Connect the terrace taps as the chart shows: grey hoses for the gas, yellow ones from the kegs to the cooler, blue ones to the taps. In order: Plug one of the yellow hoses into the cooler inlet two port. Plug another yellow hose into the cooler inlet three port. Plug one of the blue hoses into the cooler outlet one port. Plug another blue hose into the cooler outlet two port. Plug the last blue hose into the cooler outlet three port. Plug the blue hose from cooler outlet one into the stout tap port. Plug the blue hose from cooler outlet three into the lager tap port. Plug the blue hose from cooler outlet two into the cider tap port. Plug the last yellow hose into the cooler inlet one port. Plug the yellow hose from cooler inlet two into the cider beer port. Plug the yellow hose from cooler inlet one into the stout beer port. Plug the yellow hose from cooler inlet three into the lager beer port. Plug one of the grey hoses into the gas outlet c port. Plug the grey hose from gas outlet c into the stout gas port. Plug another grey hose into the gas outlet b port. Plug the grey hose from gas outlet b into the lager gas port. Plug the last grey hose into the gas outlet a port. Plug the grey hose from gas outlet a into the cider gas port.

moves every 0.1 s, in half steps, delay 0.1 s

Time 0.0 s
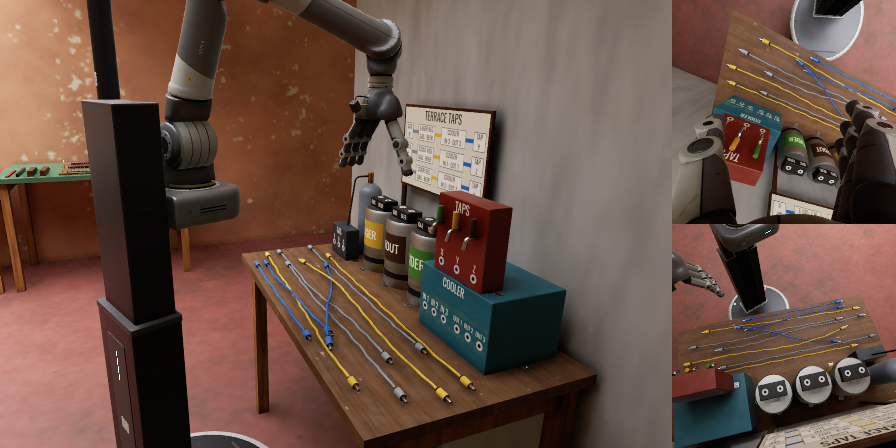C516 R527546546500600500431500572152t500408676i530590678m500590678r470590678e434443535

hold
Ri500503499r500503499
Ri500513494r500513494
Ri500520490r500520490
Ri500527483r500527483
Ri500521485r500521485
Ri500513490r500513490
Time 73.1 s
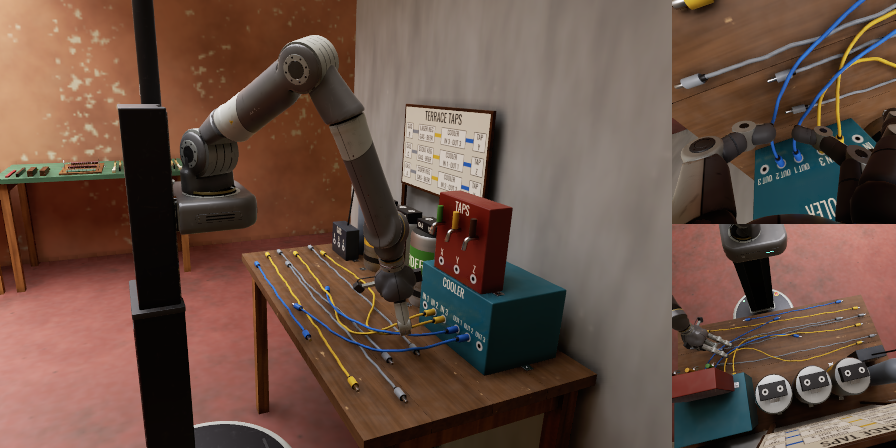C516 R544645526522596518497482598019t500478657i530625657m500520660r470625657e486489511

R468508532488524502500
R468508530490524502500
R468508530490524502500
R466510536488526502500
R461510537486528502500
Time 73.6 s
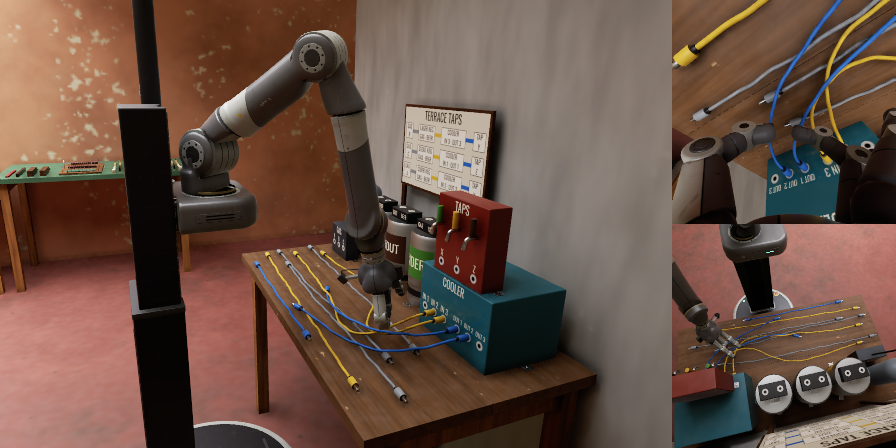C516 R535647534523597503521492597019t500478657i530625657m500520660r470625657e492485528

R470508530488522502500
R480504518492514500500
R490504508
hold
R500500502
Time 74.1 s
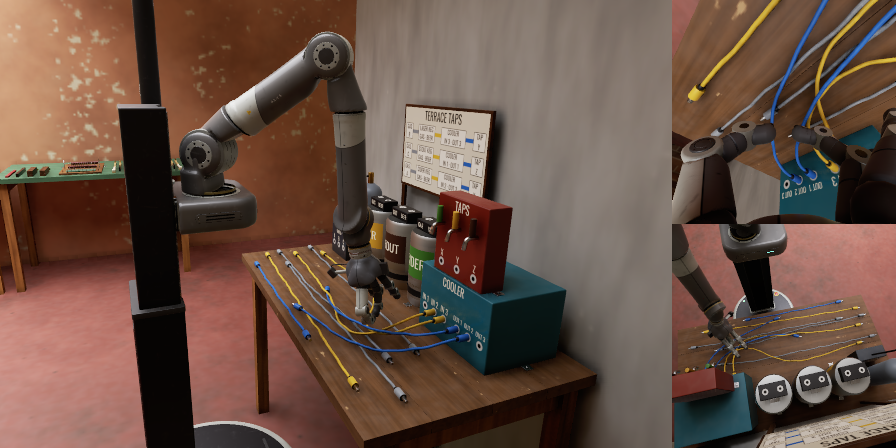C516 R528649540523597491538500593019t500478657i530625657m500520660r470625657e496484545

hold
hold
R500490500e498490498
R500474500e498474498
R500458500e498460500
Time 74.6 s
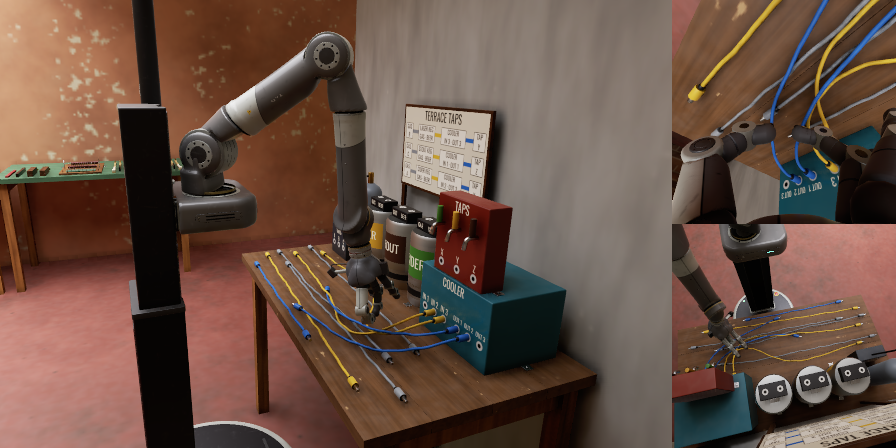C516 R528648540522597491537500593019t500478657i530625657m500520660r470625657e496484545

R500450500e496452504
R500450500e496452504
R500458500e500458500
R500472500e508470494
R500488500e508486494
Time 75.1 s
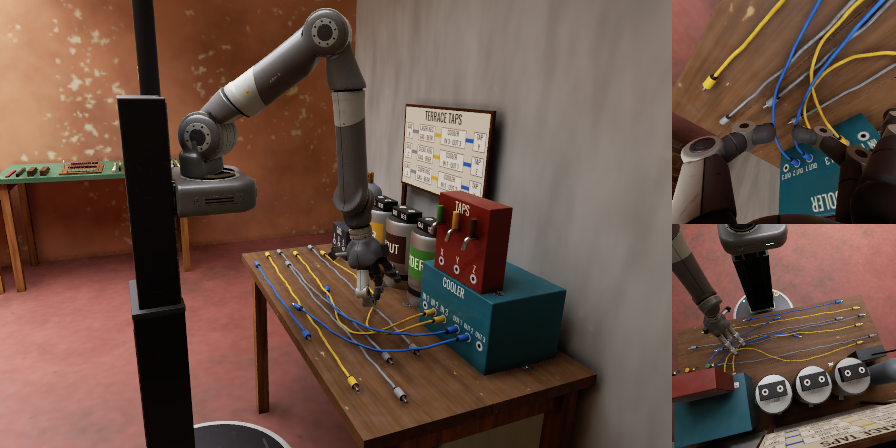C516 R528635540522597491537500593019t500478657i530625657m500520660r470625657e495471545

Re502496498
hold
hold
hold
R492502504498506500500
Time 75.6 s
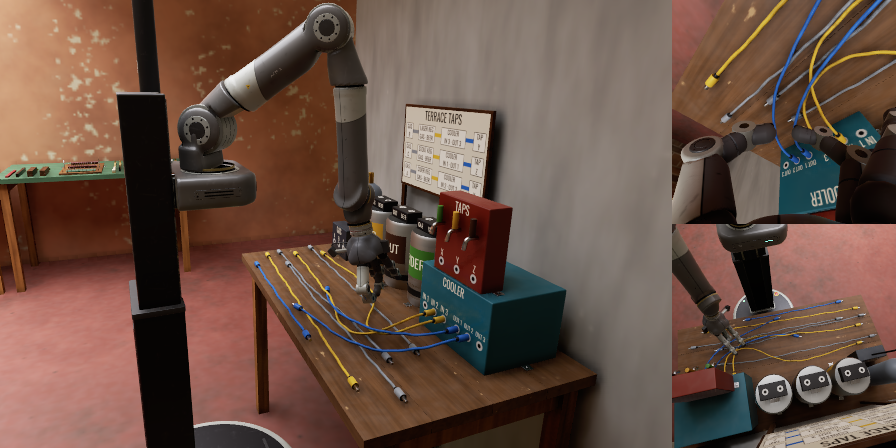C516 R528634540522597491537500593019t500478657i530625657m500520660r470625657e496469545

R482504510498514498500
R466506520496522494500
R452510525494532494500e512510526
R438514535492542492500e517518540
R425516543490548490500e523528548
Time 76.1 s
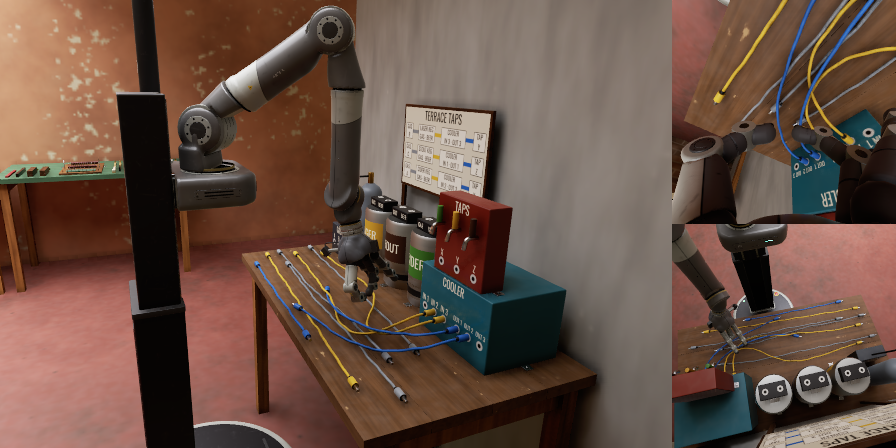C516 R520636544523596483556501583019t500478657i530625657m500520660r470625657e499472551

R409522547494550490500
R397530547502550492500
R393536547512544496500
R395538545516536496500e538572475
R409544539516528498500e538584465
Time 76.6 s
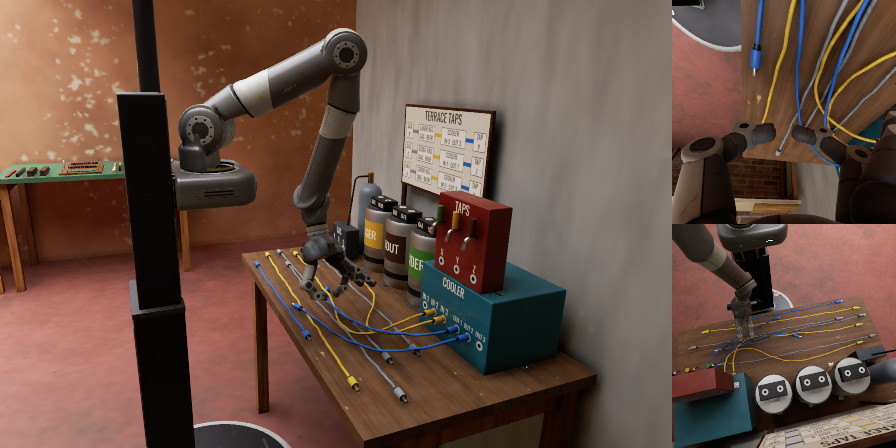C516 R496643556520595474585496552019t500478657i530625657m500520660r470625657e506483556

R432548529514520498500
R462546517510510498500
R486538506506504500500
R498522500
R498508500
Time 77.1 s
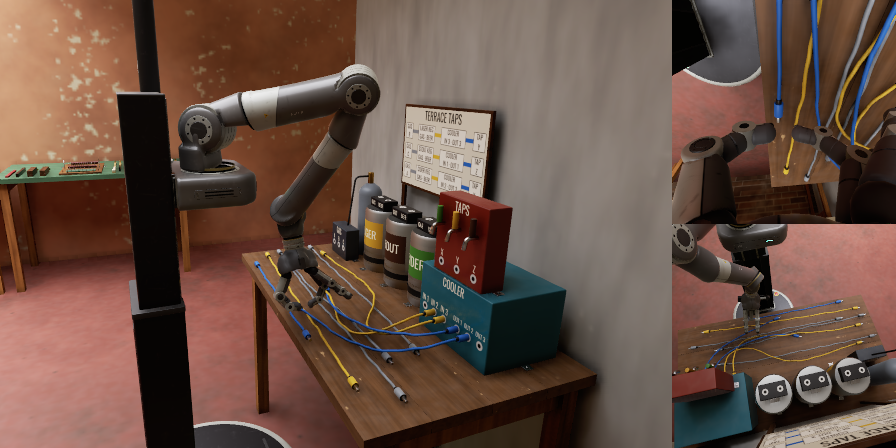C516 R481654563518596481592490537019t500478657i530625657m500520660r470625657e514504550

R500502500
hold
hold
hold
R500512500
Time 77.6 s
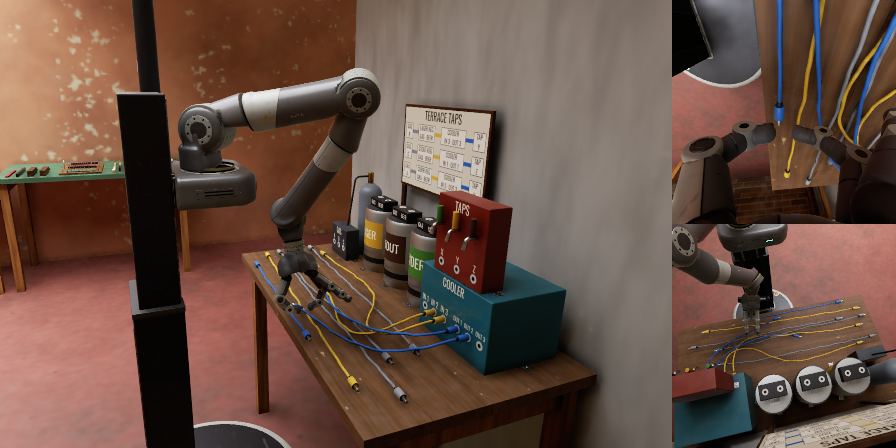C516 R481656562518597481593490537019t500478657i530625657m500520660r470625657e514505550

R500526500498500502500
R500544500e510546504
R500556502498500504500e510558500
R498554500
R500544500
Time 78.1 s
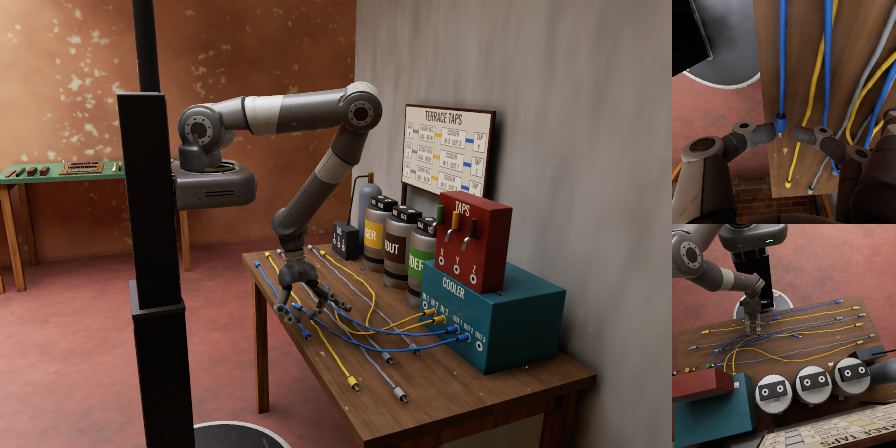C516 R481665563516597480593492537019t500478657i530625657m500520660r470625657e516514551

R500534500500500500500
R500524500
R498512500
hold
Rt500500501
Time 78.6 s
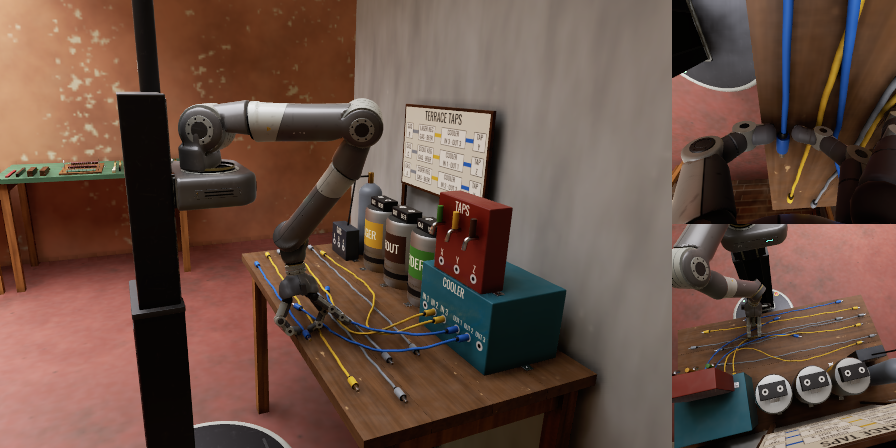C516 R480673562515597480593493537018t500478657i530625656m500520660r470625657e517522552

Rt500500502i500499501
Rt500503501m500496500
Rt500504501
Rm500495500
Rt500503501m500495500
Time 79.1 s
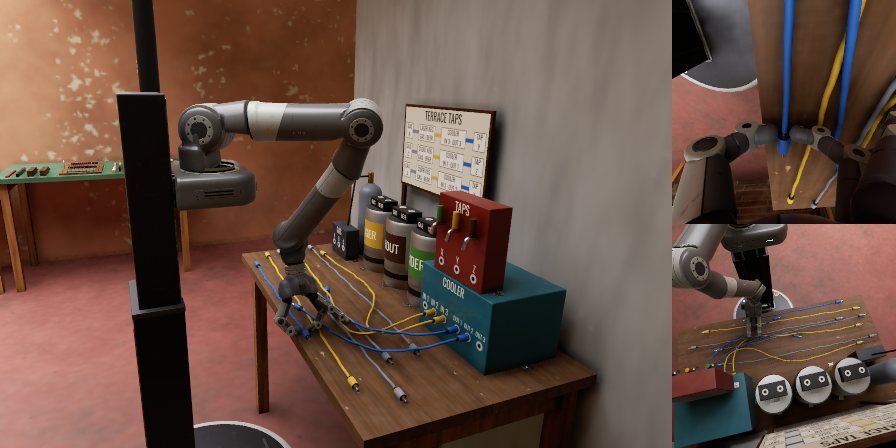C516 R480673562515597480593493536011t500482657i530625656m500516660r470625657e517523552

Rt500503501m500496500
Rt500503501m500495500
Rt500503500m500495500
Rt500498500m500495500
Rm500494499
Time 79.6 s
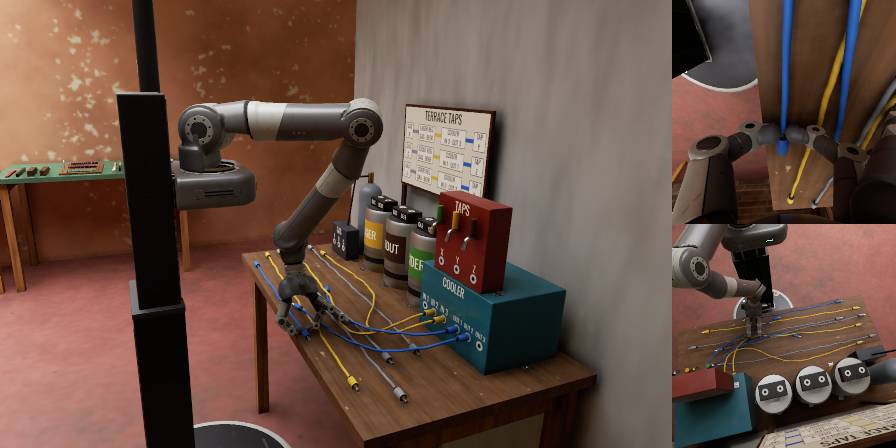C516 R480673562515597480593493537004t500484658i530625656m500511661r470625657e517522552

Rt500503499m500495497
Rt500510495i500494505m500485490r500496503
Rt500517491i500493506m500477483r500493506
R502502500t500518490i500493506m500474481r500493506
Ri500493506r500492506
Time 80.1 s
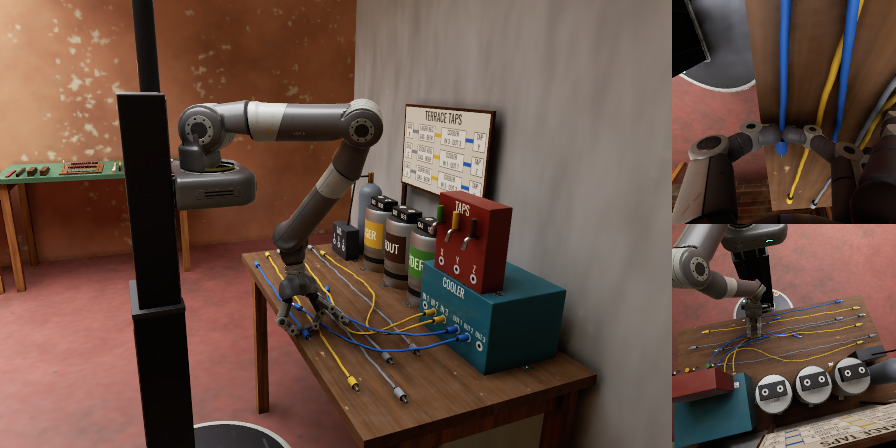C516 R481673563516597480593492537000t500487656i530624658m500507658r470620661e517523552

Rt500516491i500492506m500476483r500492506
Rm500475482r500492506
Rr500492505
Ri500492506r500492505
R498500498t500516490
